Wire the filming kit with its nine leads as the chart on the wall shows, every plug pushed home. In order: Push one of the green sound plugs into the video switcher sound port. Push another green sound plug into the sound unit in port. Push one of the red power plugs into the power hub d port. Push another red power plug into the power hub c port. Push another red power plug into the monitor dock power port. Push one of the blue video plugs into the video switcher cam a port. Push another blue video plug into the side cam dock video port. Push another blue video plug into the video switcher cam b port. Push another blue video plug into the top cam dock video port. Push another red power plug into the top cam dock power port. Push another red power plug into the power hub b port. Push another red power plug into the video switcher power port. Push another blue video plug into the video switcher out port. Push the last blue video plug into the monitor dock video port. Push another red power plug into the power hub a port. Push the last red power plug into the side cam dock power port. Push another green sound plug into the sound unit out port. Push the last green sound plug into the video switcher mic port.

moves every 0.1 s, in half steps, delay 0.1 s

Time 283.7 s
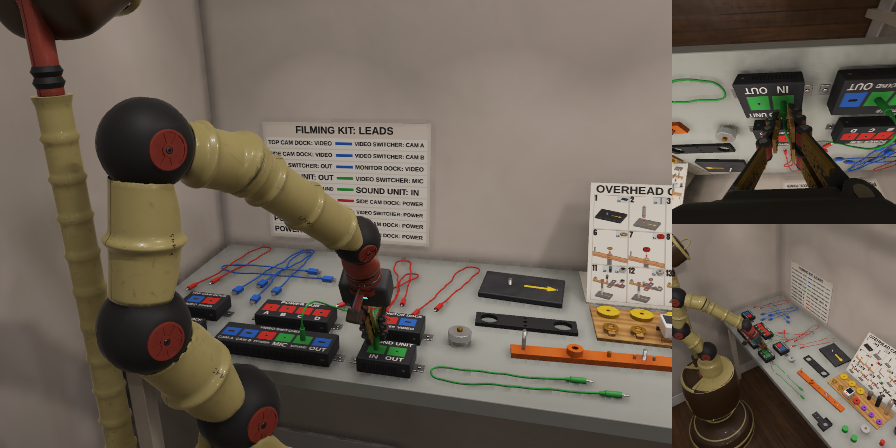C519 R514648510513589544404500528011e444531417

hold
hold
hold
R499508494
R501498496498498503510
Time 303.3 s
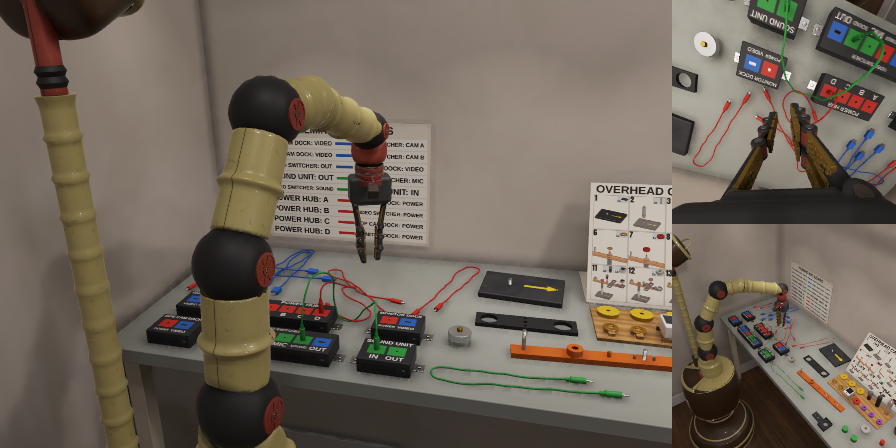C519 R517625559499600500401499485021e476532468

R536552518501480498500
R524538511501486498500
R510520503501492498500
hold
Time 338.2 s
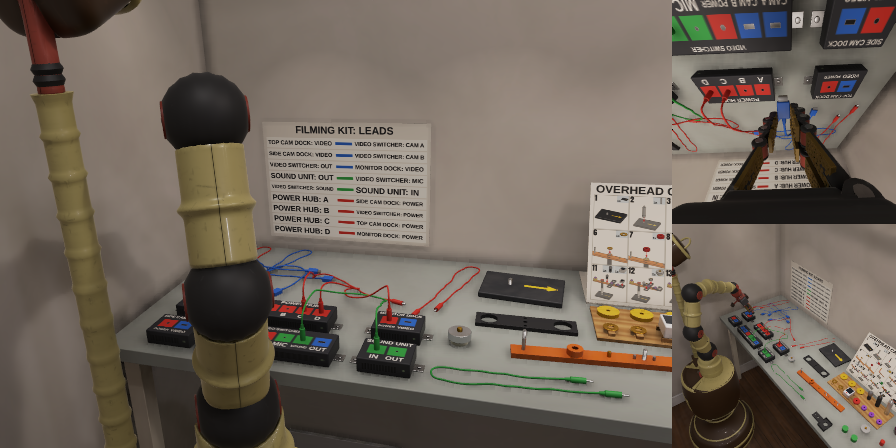C519 R441629553513588546404500528019e459526429

R500564490
R498548496500500500500
R499522494
hold
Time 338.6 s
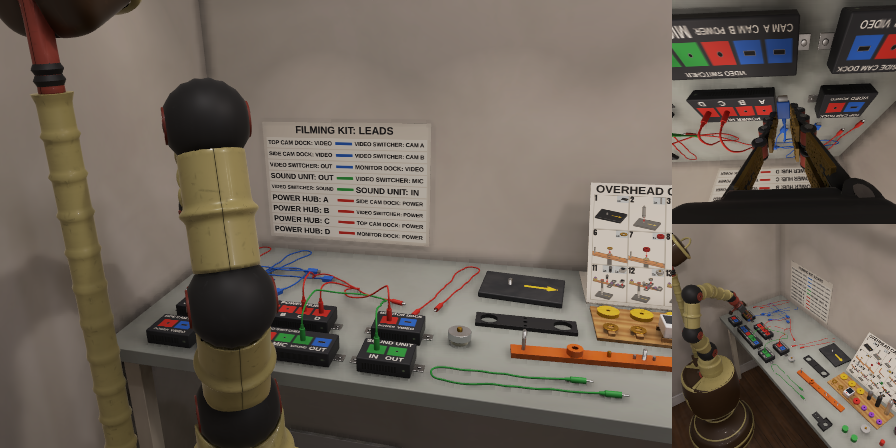C519 R440642549514587547404500528019e459528432

hold
hold
R503520500
R504544498e492504529
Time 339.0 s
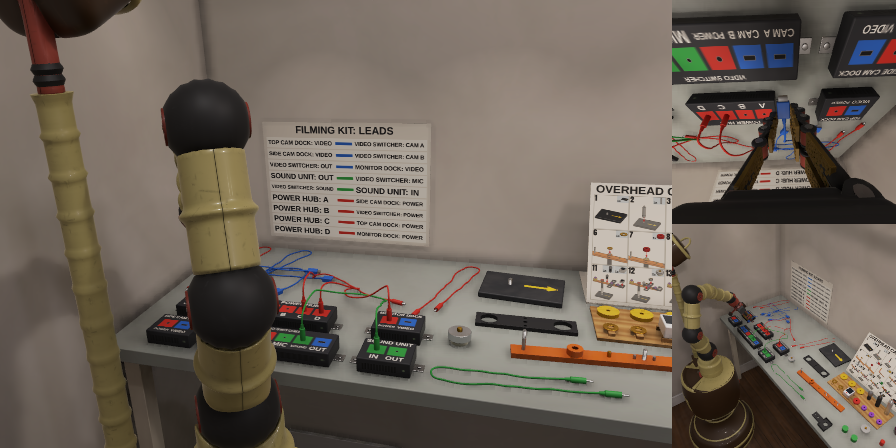C519 R440642549514587548404500528019e459528431

R505550497e491506531
R502534497e493506522
R500516490e498504509
R498502486e502500497
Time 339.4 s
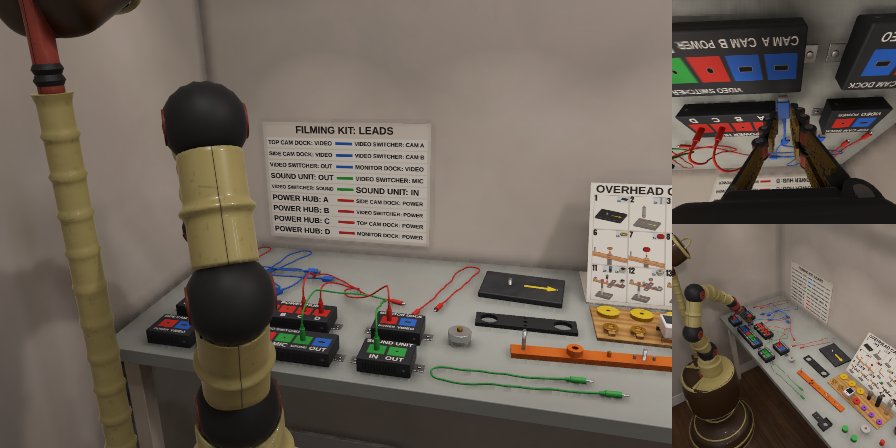C519 R441652549514587548404500528019e457529437

R498490483e503498490
R496486482e506498487
R496482479e506496487
R496482476e506494487
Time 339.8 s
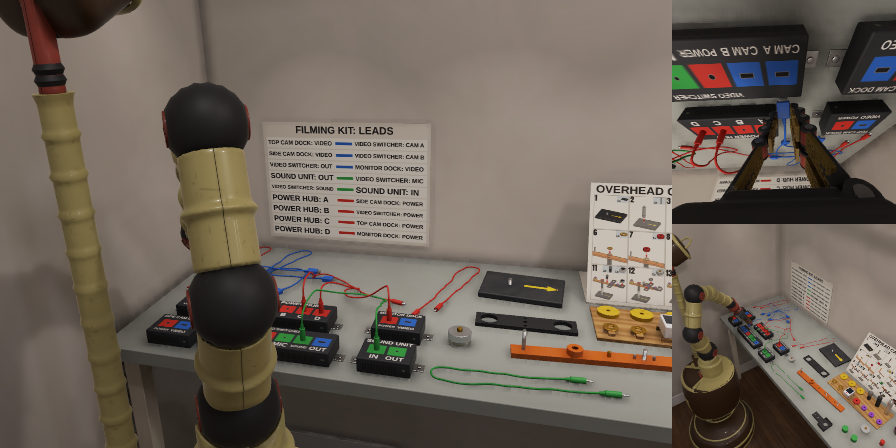C519 R441651547514586549404500528020e458529433

R496484476497500500504e504496488
R496488479e505498491
R496492479e505498491
R496490479496500502490e505496491
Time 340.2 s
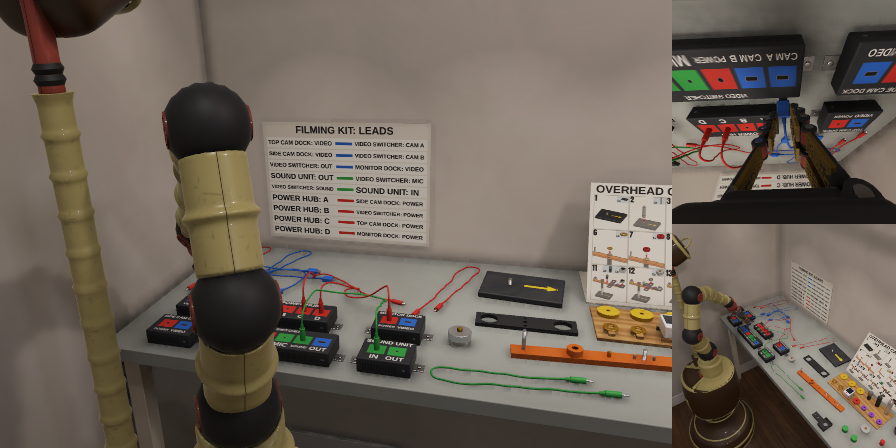C519 R440648544514586549404500528020e459529429

R497486485e503496492
R499480492e502496494
R499478489e506496489
R496478482e505496484
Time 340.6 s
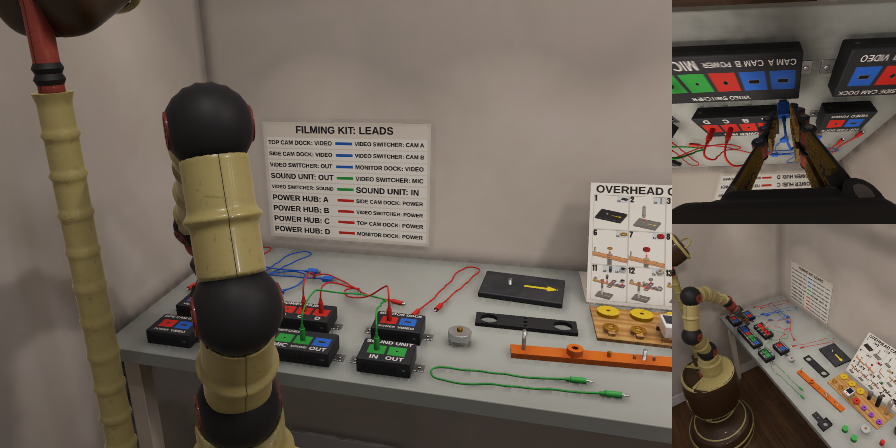C519 R439646542514586548404500528019e460529427

R495484478e508498481
R493490477e509500482
R496494482
R500496490500500500500
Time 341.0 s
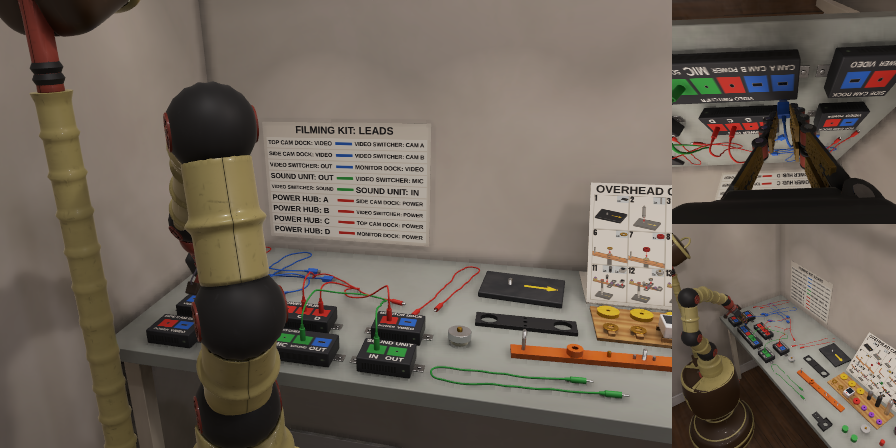C519 R438643538514587548404500528019e462529422

hold
hold
hold
R501496498
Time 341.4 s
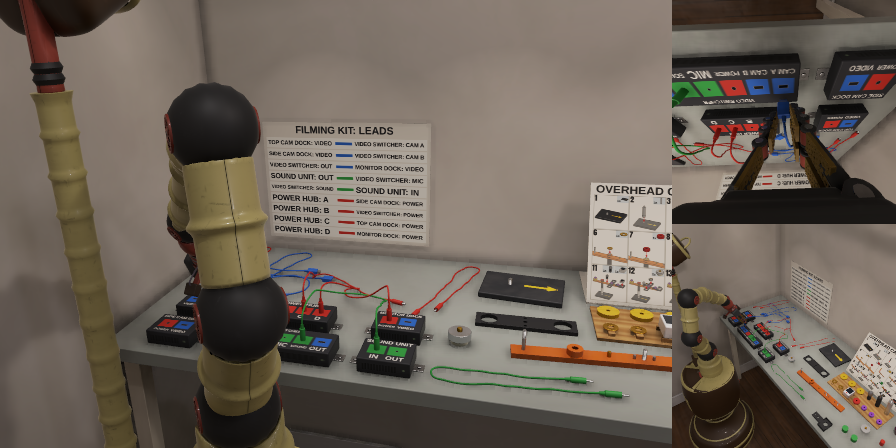C519 R438643537514587548404500528019e462528422

hold
hold
hold
hold
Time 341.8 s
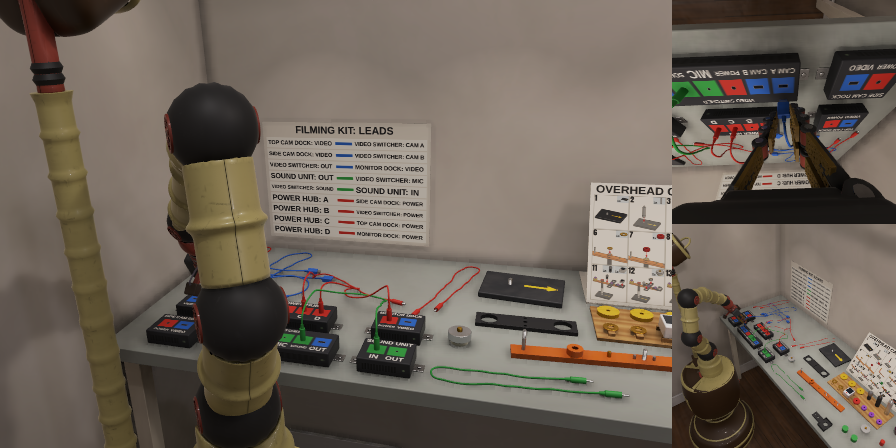C519 R438643537514587548404500528019e462528422

hold
hold
hold
hold
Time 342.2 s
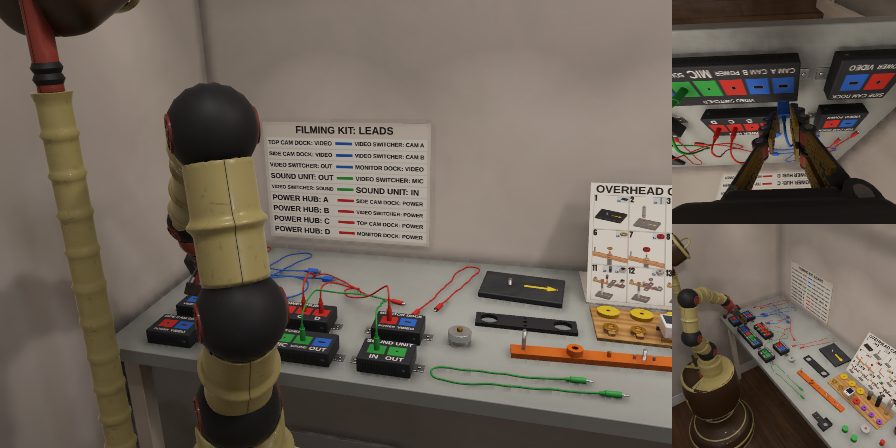C519 R438643537514587548404500528019e462528422

hold
hold
hold
hold
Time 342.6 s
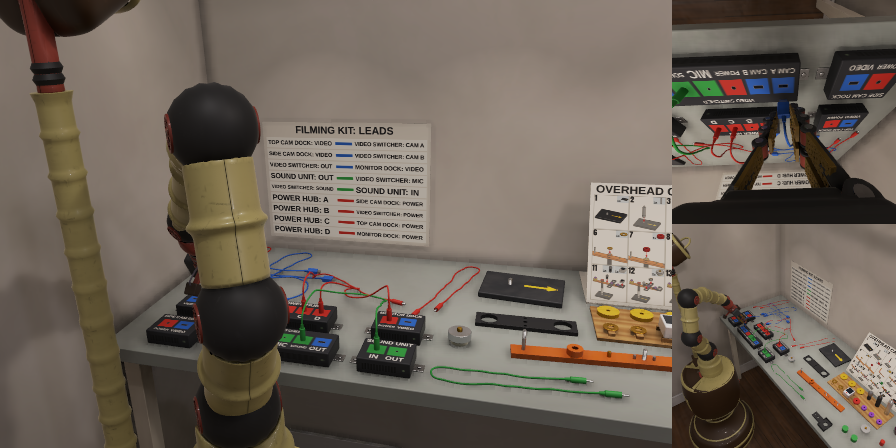C519 R438643537514587548404500528019e462528422

hold
hold
hold
hold
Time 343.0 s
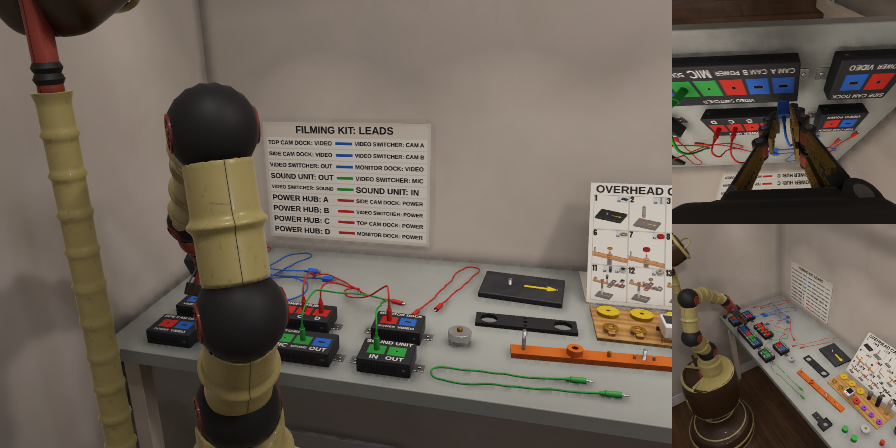C519 R438643537514587548404500528019e462528422

hold
R493500477
R487504459
R489506466
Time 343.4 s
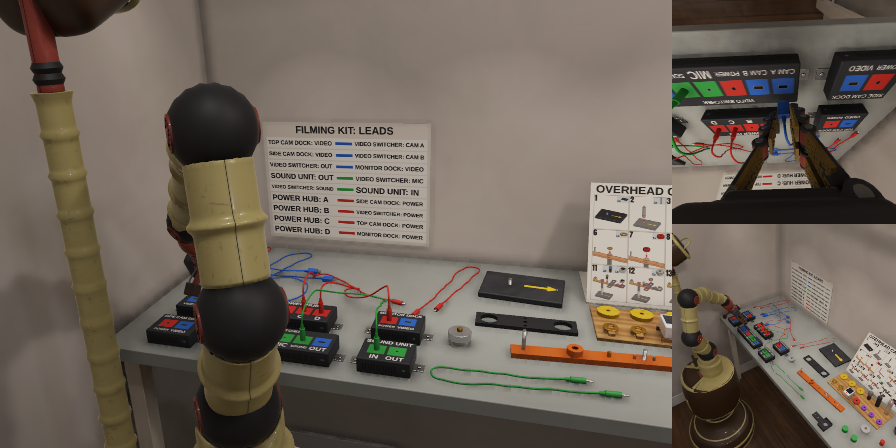C519 R437644535514587548404500528019e464529420

R496506486500502500500
R500506500
R502506501
R502508497
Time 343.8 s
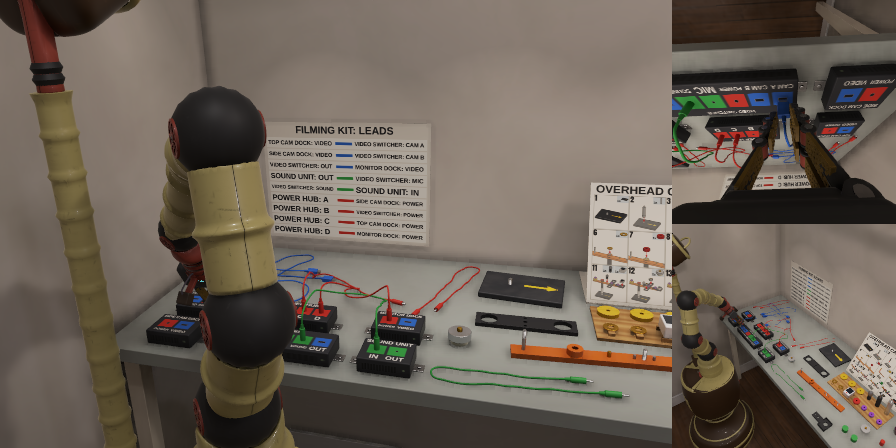C519 R435645532514587548404500529019e464529420

R502512494
R501516496
R499520494
R499522494
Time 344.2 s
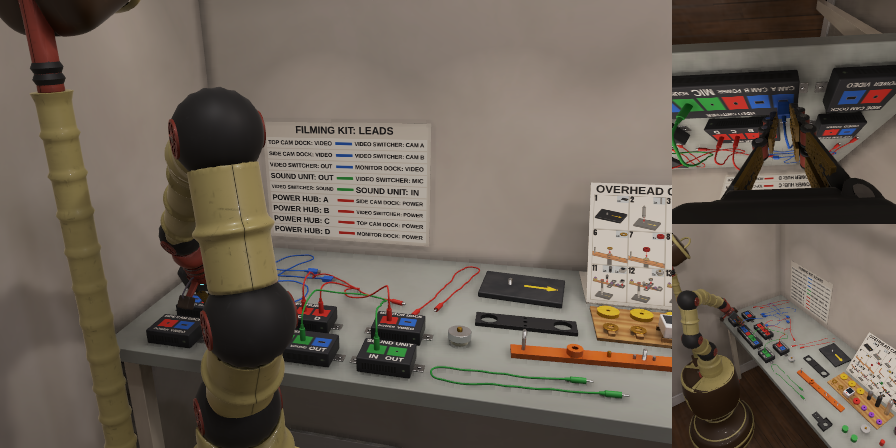C519 R436647532515586549404500529019e464530421

R498524493
R499518492
R497520490
hold
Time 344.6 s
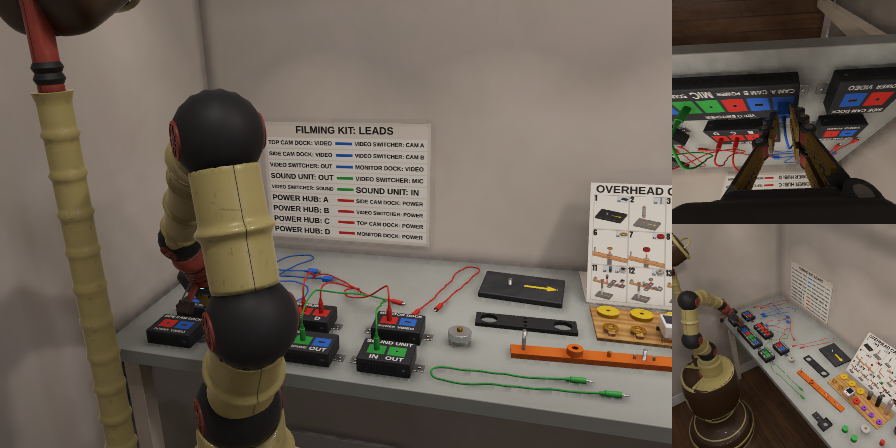C519 R436648532515585550404500529019e464530421

hold
R499508494
R500498497493500502510
R500496497496500502500
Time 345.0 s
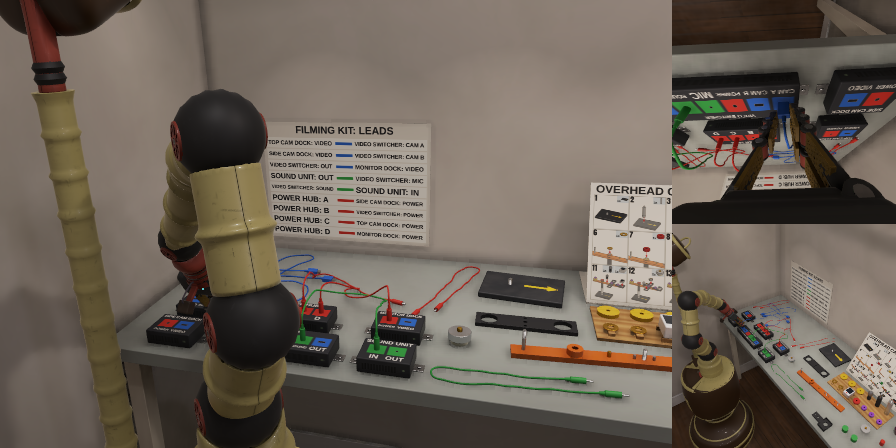C519 R436648532515585550404500529019e464530421

hold
hold
hold
hold
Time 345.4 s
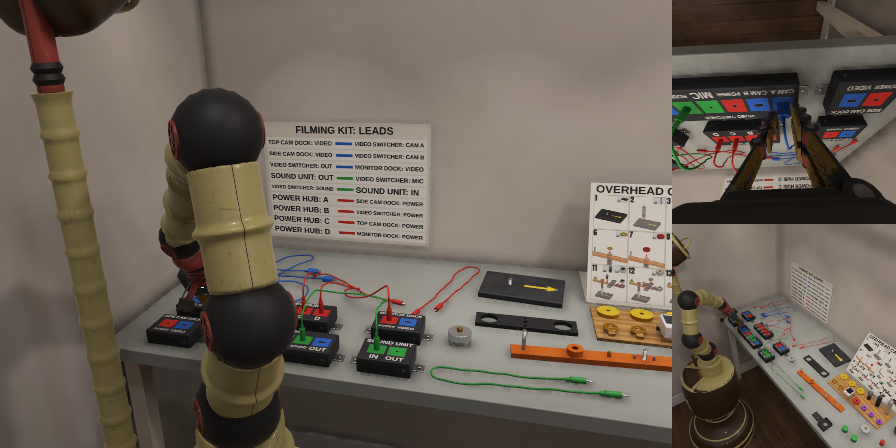C519 R435648532514586549404500529029e464530421

R501494493497500500500
R495486471490500503500
R488472450482500506500
R488450450474500507500
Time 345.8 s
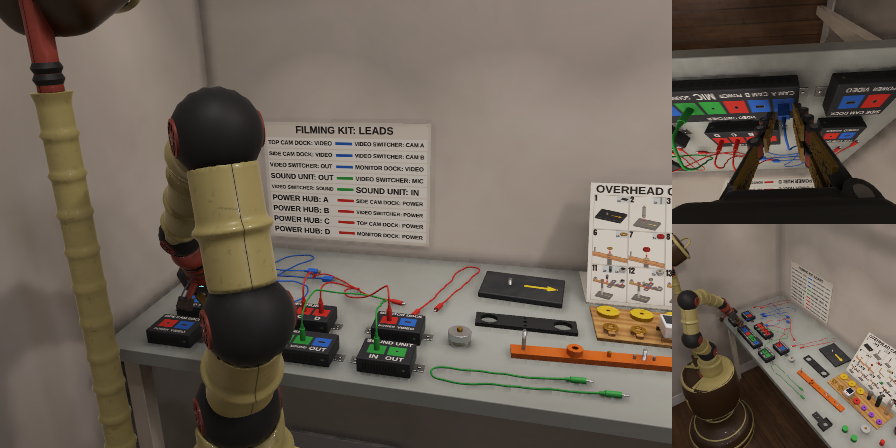C519 R435647528513589544404500529029e465529418

R491430463467500510500
R493420479463500512500
R496416489463500512500
R496416502463500512500
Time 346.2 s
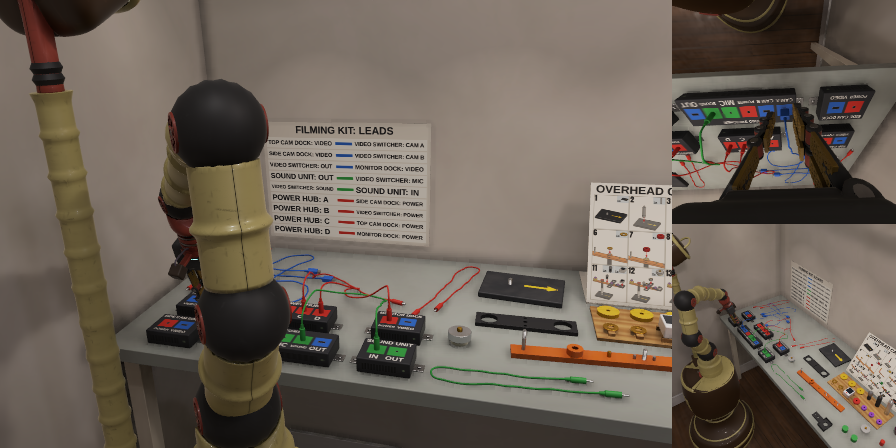C519 R433633521506597523404499529029e464526417

R496422518464502510500
R497446549474504507500
R498474580485504503500
R499492596494504501500
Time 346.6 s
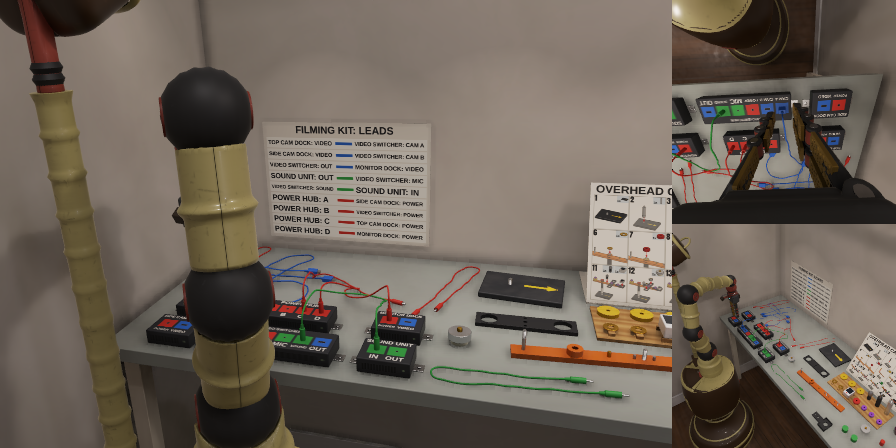C519 R432620526500600503404499529029e460524427

R499500598498506499500
R500502597501506498500
R500502597503504500500
R499502598503504500500
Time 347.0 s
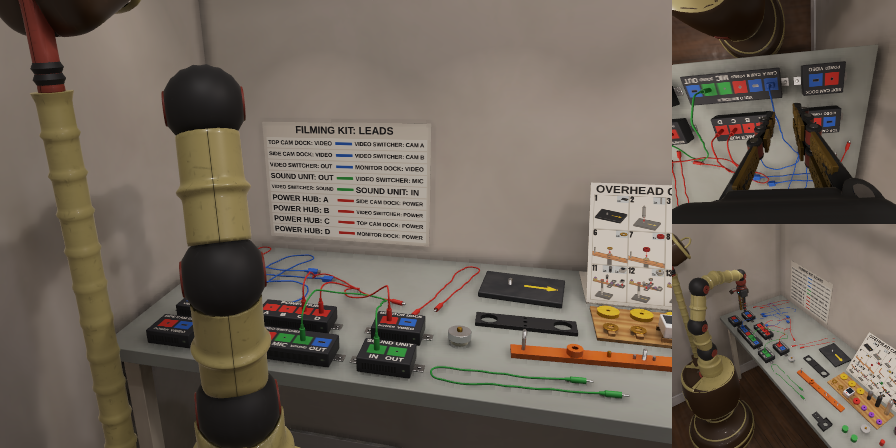C519 R431620549500600499406500533029e454526453

R500502600503506500500
R499504601503506500500
R499504598503504500500
R499502598503504500500
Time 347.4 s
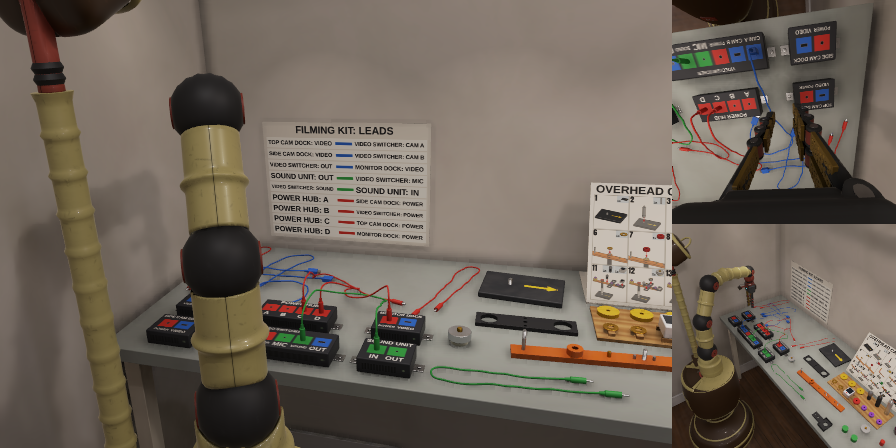C519 R431620568500600499407500536029e451529468

R499502598503506500500
R500510597
R499522591503504500500
R499538578503506500500
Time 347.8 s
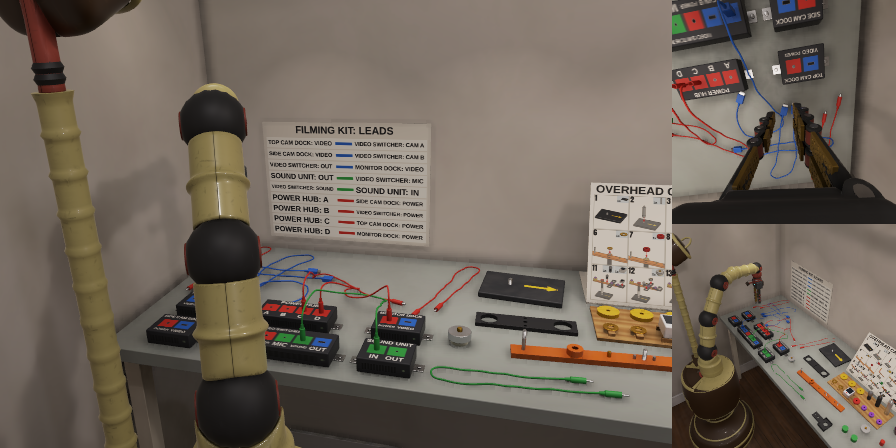C519 R430623591500600499408501539029e448540491

R499552560
R500550538502504501500
R501538524
R501518511
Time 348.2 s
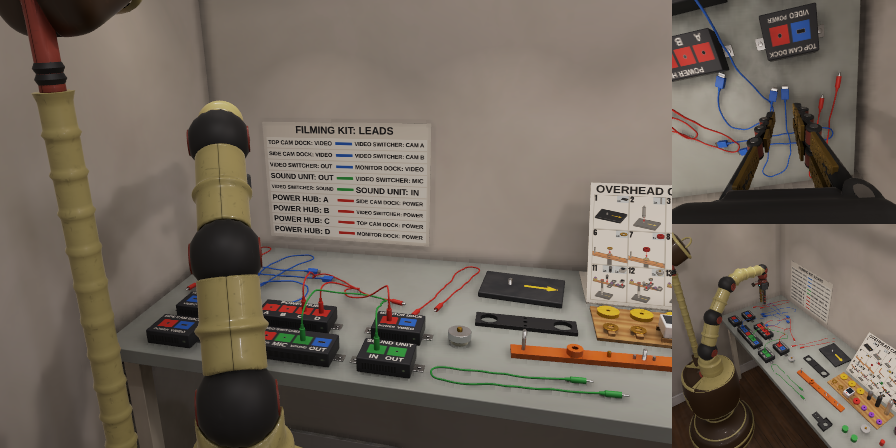C519 R429633603500600499409500542029e447548502

R502504501503500500500
hold
hold
hold
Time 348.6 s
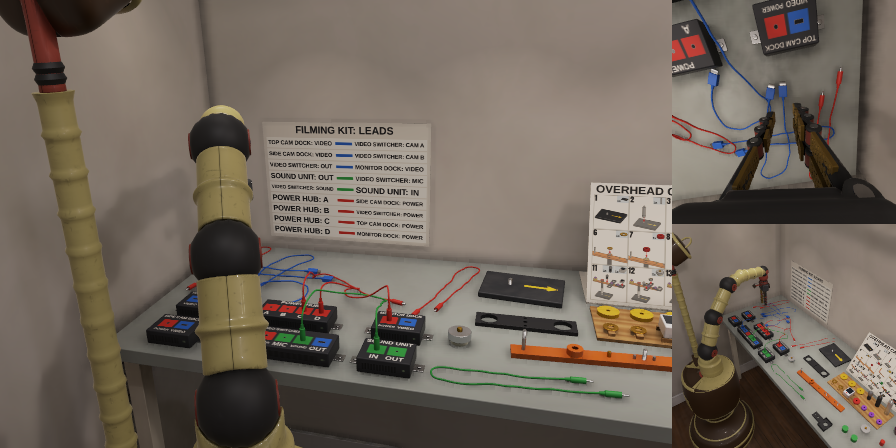C519 R430634604500600500409500542029e447548502

hold
R501524498
R503552500
R503572500
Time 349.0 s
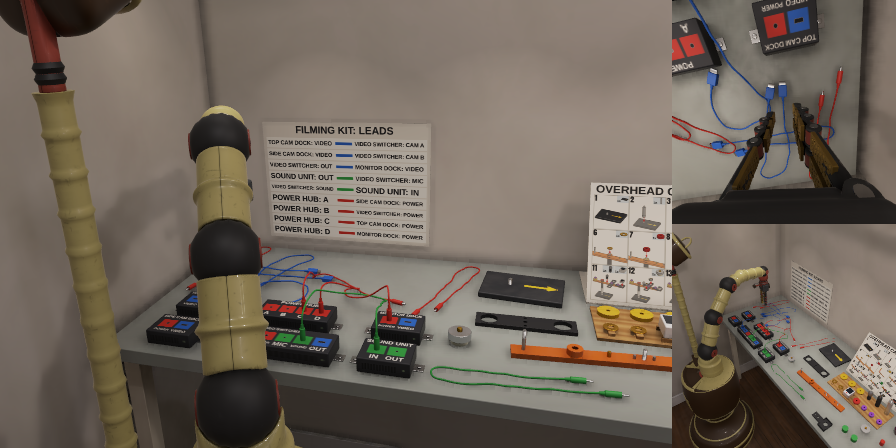C519 R430638604500600500409500542029e447550503

R501574498
R501572496
R501564496
R500548497
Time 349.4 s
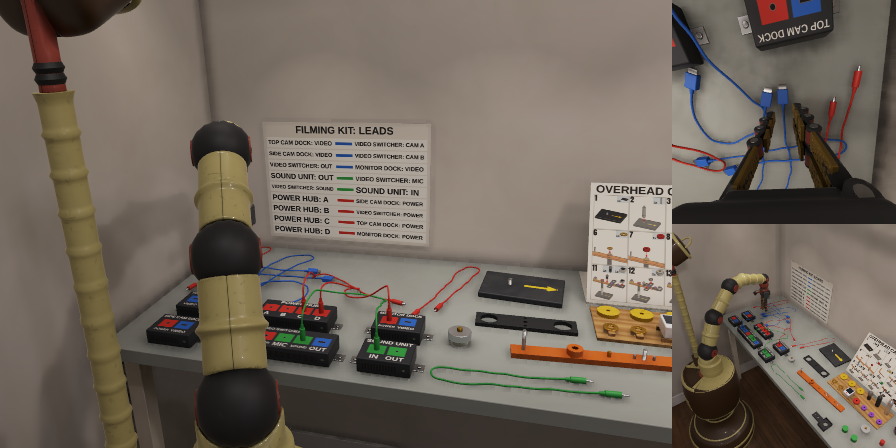C519 R430654605500600500409500542029e447553506

R499534494
R498518483
R496510476
R496500479
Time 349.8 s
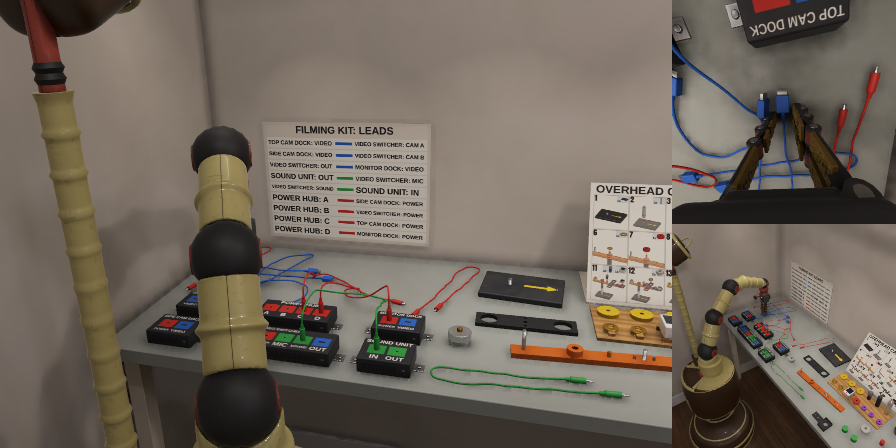C519 R429661603500600500409500542029e446553506

R499502489
hold
R500504497499502502490
R500504497500502500490
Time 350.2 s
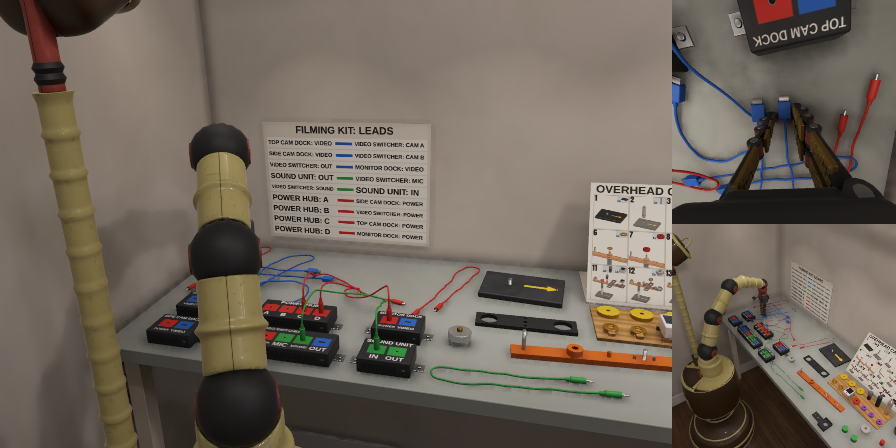C519 R429661602500600500409500542029e446553505

R500502497500500500490
hold
hold
R500502497502500501488
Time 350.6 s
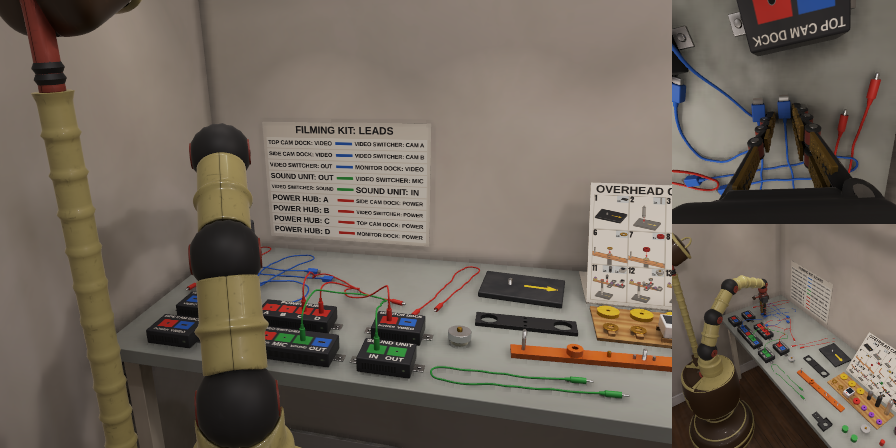C519 R429661602500600500409500543022e446553506

hold
hold
R500502497
R500502497500500500504
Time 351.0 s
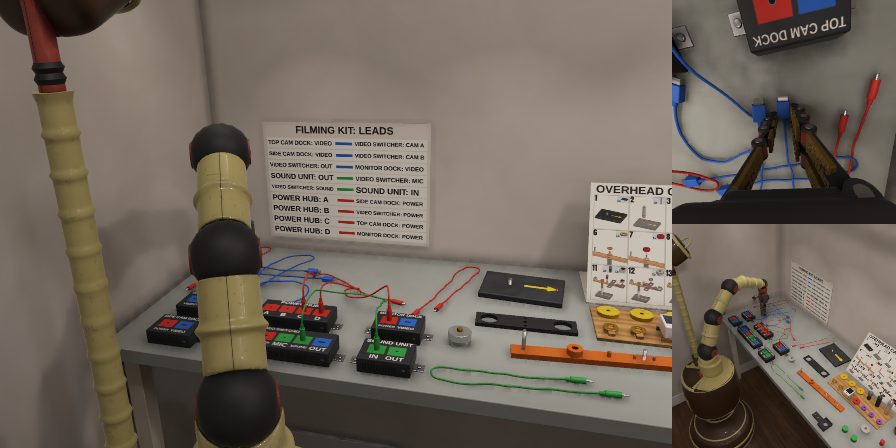C519 R429661602500600500409500543020e446553505

hold
hold
hold
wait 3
R500472497
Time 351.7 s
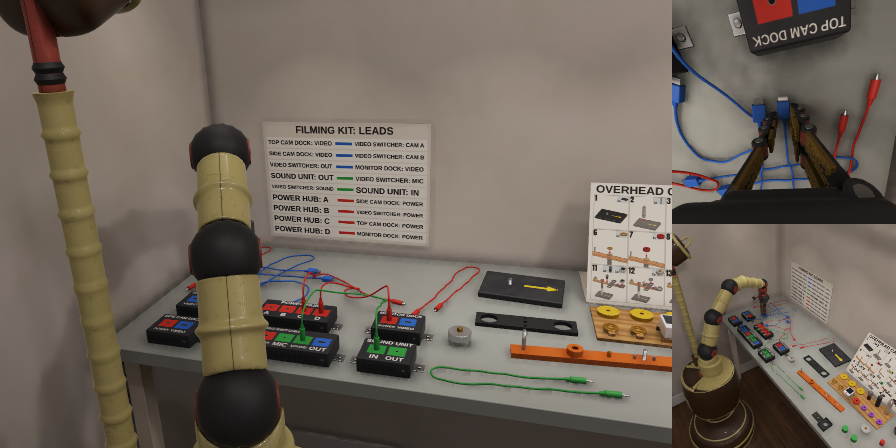C519 R429661602500600500410500543019e446553505

R500440497504500498500
R500404497511498496500
R501392493515494494500
R499388492519494492500
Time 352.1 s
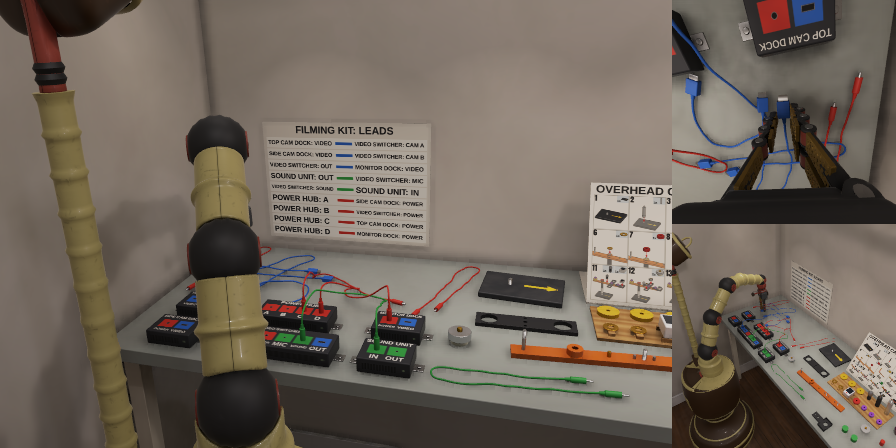C519 R429645601502600507409500541019e446546497

R496394486519494492500
R487410464520492490500
R477430436523492490500
R467458413523492490500
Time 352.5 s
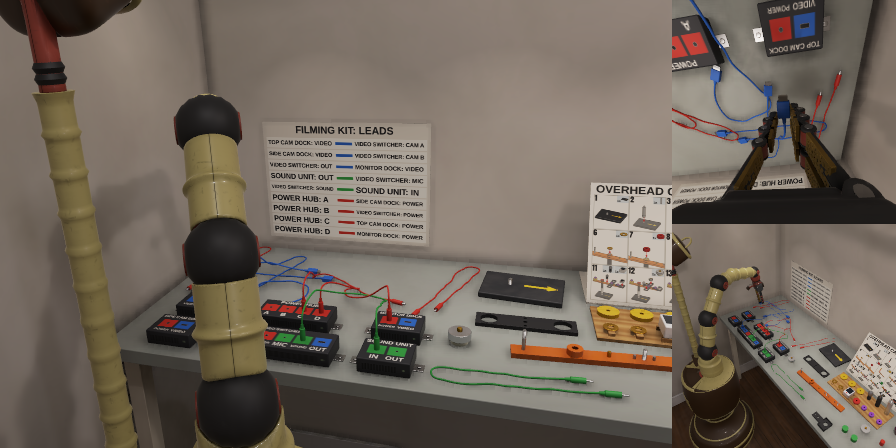C519 R426627594508597522407500536019e446535480

R464478400522492492500
R464496398519494492500
R464500398518494494500
R464506400517494495500
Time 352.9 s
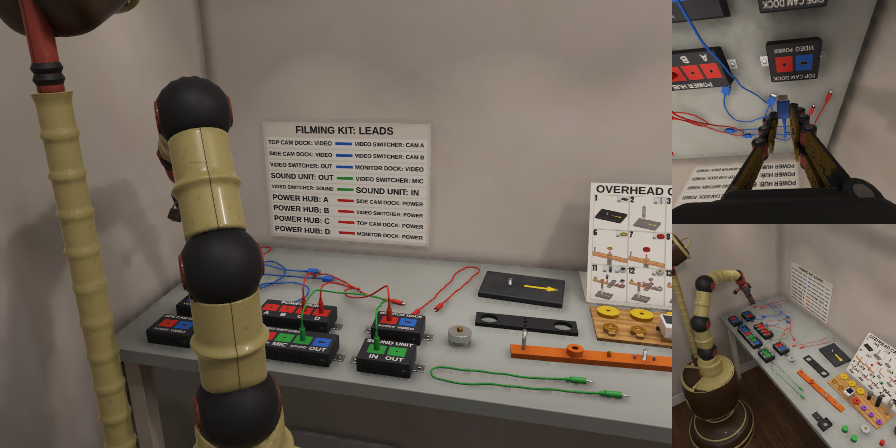C519 R418625574513591538405500531019e448528456

R466516404515494497500
R474546426511496496500
R484576452507496498500
R493594477
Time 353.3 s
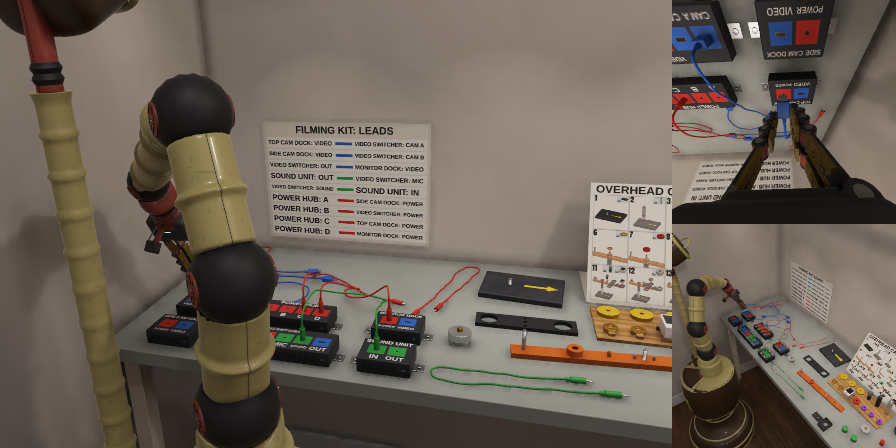C519 R413635558514587548404500528019e450528446

R499590489
R502572494
R501552496
R499526492
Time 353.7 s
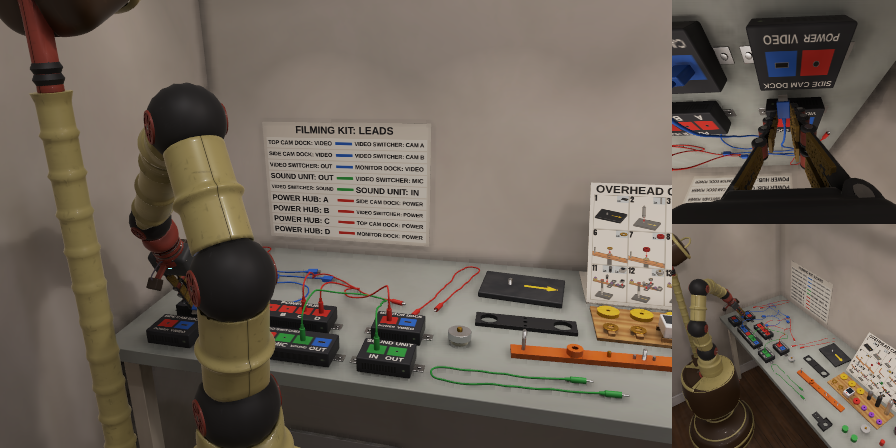C519 R412651558514587548404500528019e447531451

R498506486
R498488483
R496484482
R495482478
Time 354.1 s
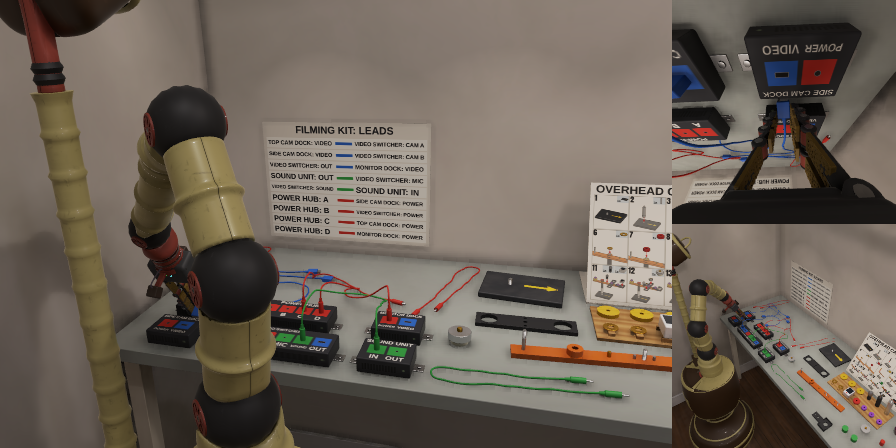C519 R412651556514586549404500528020e448531449

R496482476
R495486478
R496488479
R496488476
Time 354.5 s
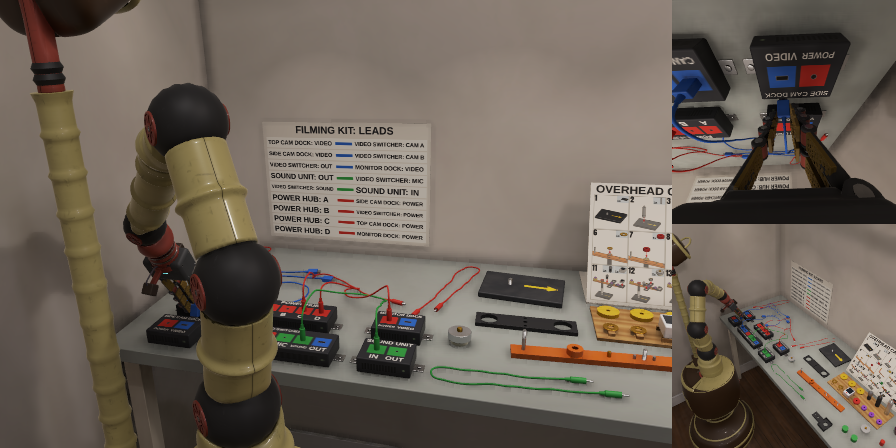C519 R411649553514586549404500528020e449530447

R496488479497500500490
R498484486
R499480492
R499478492
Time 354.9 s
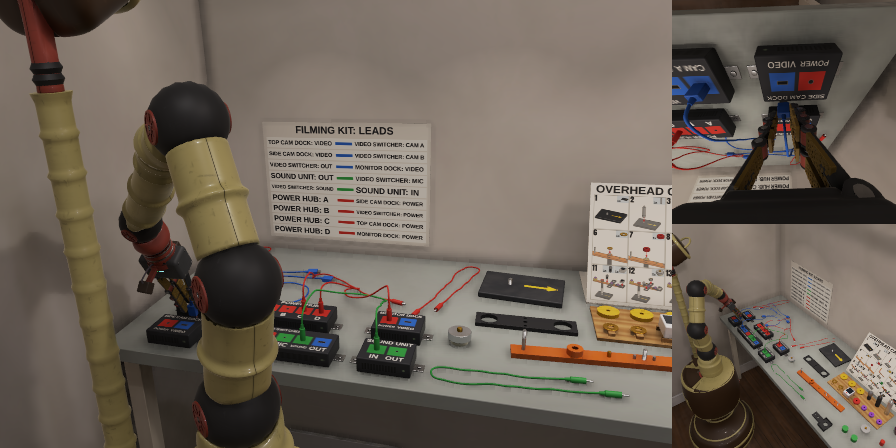C519 R410646550514587548404500528019e450529444

R498480486
R496484476
R495488473
R496492482
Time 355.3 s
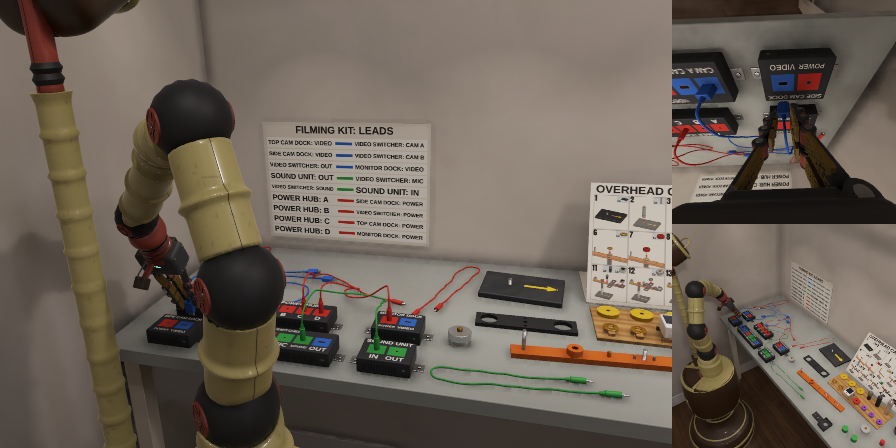C519 R409644547514587548404500528019e451529442

hold
hold
hold
hold
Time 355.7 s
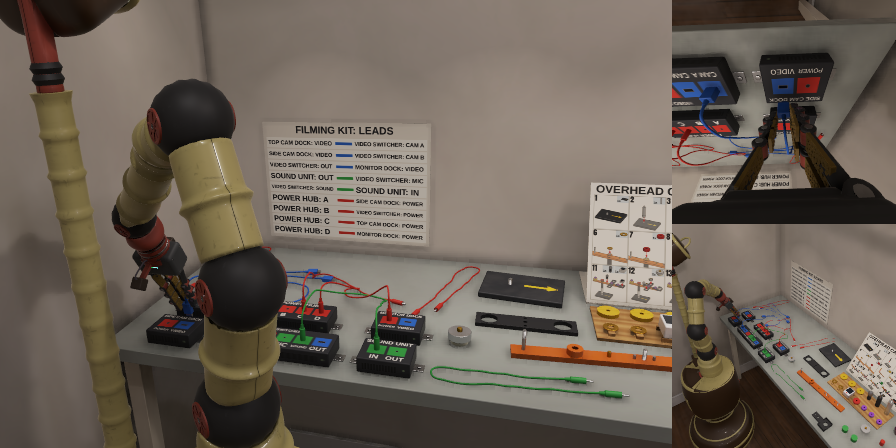C519 R409643546514587547404500528019e452529441

R501496496503500500500
hold
hold
hold
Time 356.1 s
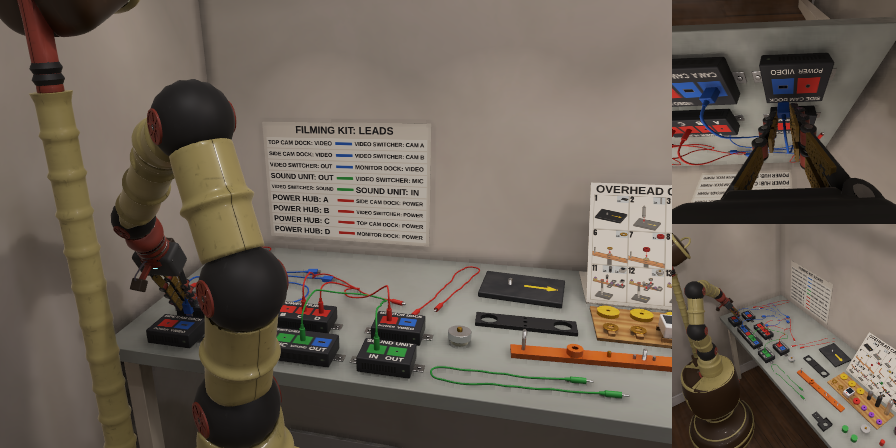C519 R409643546514586548404500528019e452529440

hold
R499498492492500504500
R495498483483502505500
R493500479479502507500
R493500479481500505500
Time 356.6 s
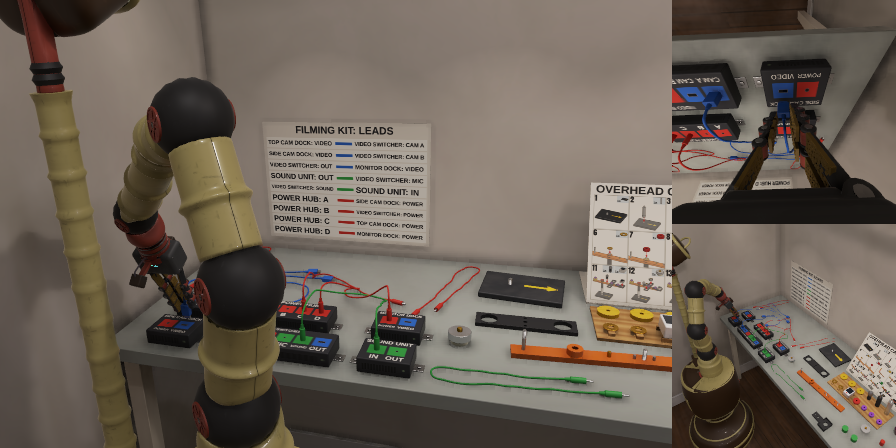C519 R408644544512590541404500529019e452528441

R497502488488500503500
R501504493
R501504496
R501504496
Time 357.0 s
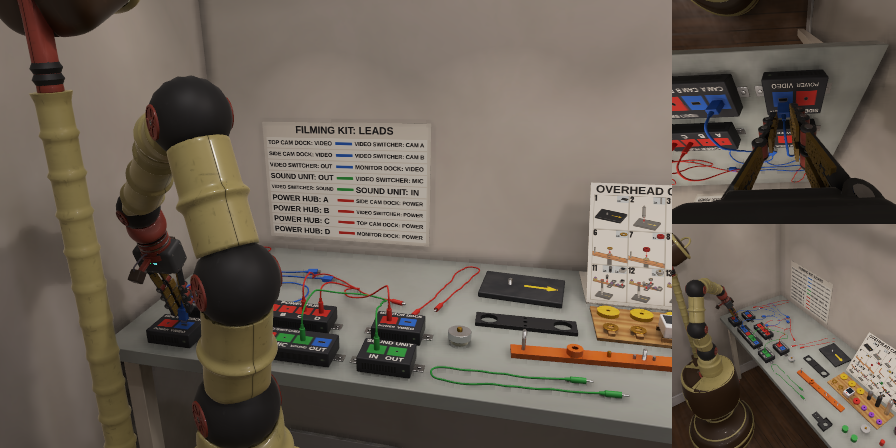C519 R407645542510593534404500529019e451528443

R501508498
R501512498
R501514498
R501518498
